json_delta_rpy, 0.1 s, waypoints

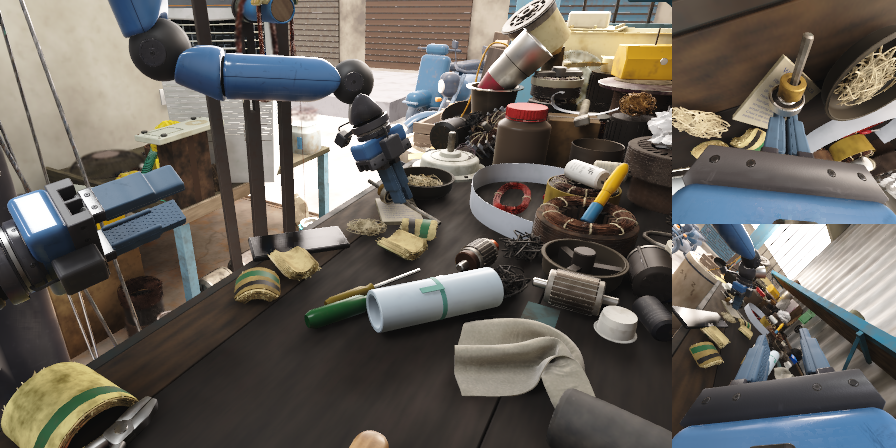R 452 -3 188, 30 94 14, 44 -26 86, 44. L 485 476 36, 40 14 -90, 35 89 29, 6. Camera 824 -274 362, -49 76 -43, 84 54 -1

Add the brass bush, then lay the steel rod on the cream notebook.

{"right": {"position": {"x": 0.3, "y": 0.3, "z": -0.1}, "rotation": {"roll": 0.2, "pitch": 0.3, "yaw": 0.4}}, "left": {"position": {"x": -0.2, "y": -0.2, "z": 0.1}, "rotation": {"roll": -0.5, "pitch": -0.2, "yaw": -0.5}, "grip": 0.00}}
